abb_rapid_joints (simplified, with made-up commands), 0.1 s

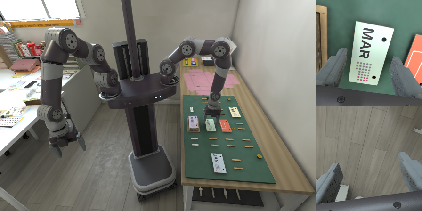R joints 38 20 21 107 0 32 -38, 341 -410 1034, 0 0 -100, 0 100 0, 94. L joints 50 44 32 108 3 -4 -78, 246 410 849, 0 0 -100, 42 91 0, 72. Torso joints 802. Base. Camera 931 -165 1621, -77 23 -59, 33 94 -5
T_ROB_R: MoveAbsJ [38.4,20.3,21.3,106.8,0.0,31.6,-38.4], v10, fine, tool0;
T_ROB_R: g_MoveTo 94.0;
T_ROB_L: MoveAbsJ [49.8,43.7,32.4,107.9,3.3,-4.1,-78.1], v10, fine, tool0;
T_ROB_L: g_MoveTo 71.8;
Set_torso [802.3];
Set_base [0.0,0.0,0.0];

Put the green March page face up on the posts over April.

T_ROB_L: MoveAbsJ [49.5,46.3,33.2,105.7,2.3,-5.4,-76.8], v150, fine, tool0;
Set_base [0.0,-0.1,0.0];
